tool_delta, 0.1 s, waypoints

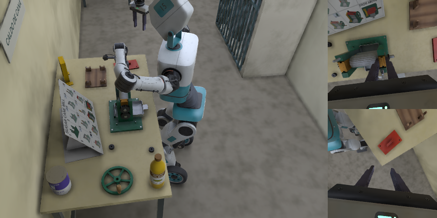R -122 1166 1850, 0 100 0, -85 0 53, 62. L -203 1260 1366, 0 100 0, -16 0 99, 23. Base. Camera 2251, 3 73 68, 100 -4 0

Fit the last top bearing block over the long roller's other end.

R500500500500500499499 L500500500500500500509
